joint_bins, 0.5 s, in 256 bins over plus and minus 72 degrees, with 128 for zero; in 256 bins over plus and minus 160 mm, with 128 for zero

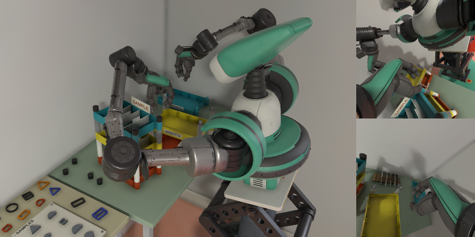R joints 150 51 -105 134 90 -102 106, 390 -165 337, 8 -5 -100, 85 -52 9, 20, tips 15 30 124, 24 65 125, 6 66 125, -10 40 66, -21 39 59. L joints 102 49 -63 108 139 -94 -55, 342 91 349, -3 -9 -100, 61 79 -9, 24, tips 15 -28 124, 24 -66 125, 6 -66 125, -10 -40 66, -21 -40 59. Torso joints 221. Base. Camera -197 1023 978, 38 -75 -53, -88 -47 3

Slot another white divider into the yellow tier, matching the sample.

115 135 120 128 104 155 95 34 128 130 128 128 127 128 128 127 128 128 127 127 128 128 128 128 128 128 128 128 128 128 62 128 128 128 128 128 128 128 128 128 128 128 128 128 128 128 129 128 128 128
